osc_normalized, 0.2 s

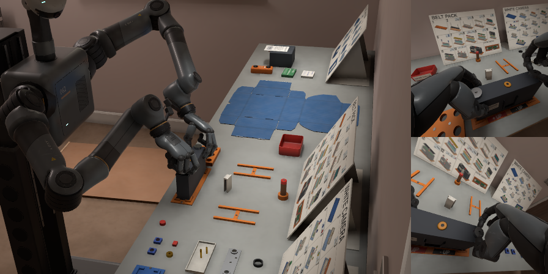R 508 -106 937, 1 0 -100, 92 -40 1, 11, tips 16 27 108, 25 64 109, 6 45 63, -14 42 57. L 516 49 918, -1 -50 -86, -100 3 -1, 34, tips 16 -20 124, 26 -70 125, 6 -70 124, -14 -43 56. Base. Camera 930 -1412 1789, -23 85 -47, 97 24 -3

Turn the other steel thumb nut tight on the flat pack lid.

[0.000, 0.000, 0.000, 0.000, 0.000, 0.000, 0.68, -0.001, -0.031, 0.002, 0.004, 0.028, 0.001, 0.000, -0.003, 0.006, 0.000, 0.000, 0.000, 0.000, 0.000, 0.000, 0.000, 0.000, 0.000, 0.61, 0.000, 0.000, 0.000, 0.000, 0.000, 0.000, 0.000, 0.000, 0.000, 0.000, 0.000, 0.000, 0.000, 0.000, 0.000]
